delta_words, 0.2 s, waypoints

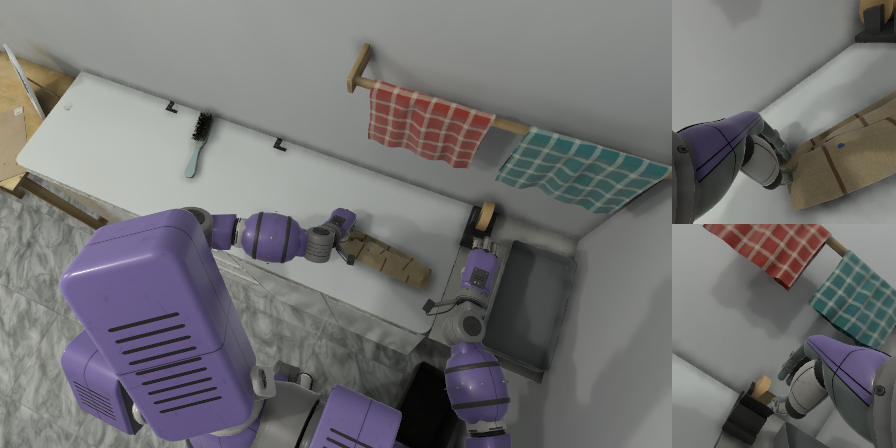R 255 1018 310, 25 77 59, 31 -64 71, 26, tips 15 26 124, 21 67 125, 4 67 125, -13 68 122. L -63 1152 418, 2 100 4, -40 4 -92, 13, tips 15 -33 125, 21 -61 126, 4 -60 126, -13 -61 122. Base. Camera 1965, -8 93 36, 100 8 0

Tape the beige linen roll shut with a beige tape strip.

R near 1 tipnear 1 open 1t500500500 L right 1 down 1 away 3 tipaway 1 close 13t500493500i500509500m500509500r500509500 B500500500
